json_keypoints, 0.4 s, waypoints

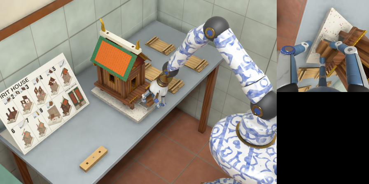R 565 -141 75, 34 0 -94, 89 -33 32, 53, tips 0 -42 147, 27 14 148, -27 14 148. Base. Camera 143 1050 1408, 27 -65 -71, -92 -38 0
{"arm": {"points": [524.3, -141.8, 187.8, 533.2, -129.2, 63.3, 597.6, -153.4, 86.7], "thumb": [0.0, -41.7, 146.7], "index": [27.4, 13.9, 147.6], "middle": [-27.2, 13.9, 147.8]}, "base": [0.0, 0.0, 0.000]}

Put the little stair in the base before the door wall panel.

{"arm": {"points": [542.9, -140.2, 176.8, 557.7, -134.2, 54.5, 608.7, -153.7, 73.3], "thumb": [0.0, -42.3, 146.6], "index": [12.3, 11.6, 142.8], "middle": [-12.2, 11.4, 143.4]}, "base": [-0.2, 0.1, 0.000]}
